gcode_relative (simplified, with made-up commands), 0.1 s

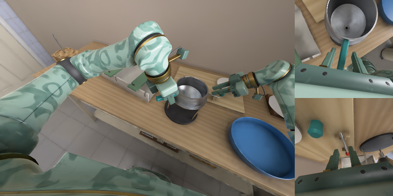R 590 -244 64, 15 61 -78, -98 21 -3, 28. L 411 -2 162, 21 -32 -92, -83 -55 0, 46. Base. Camera 162 18 458, 59 15 -79, 24 -97 0

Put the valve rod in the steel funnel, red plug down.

T1 G91 G1 X-1.6 Y0.6 Z-6.1 A0.0 B0.0 C0.5 S28.2
